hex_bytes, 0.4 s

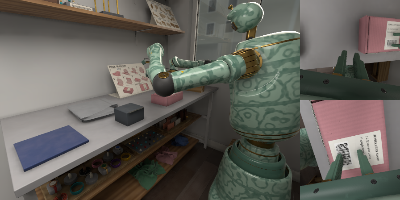R 156 257 1053, -13 98 -14, -76 0 65, 34. L 32 176 865, 2 93 36, 79 -23 57, 16. Base. Camera 338, -1 30 95, 100 2 0

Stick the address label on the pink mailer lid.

85F805612800800800B1C8297387C072678760BDA8800800800
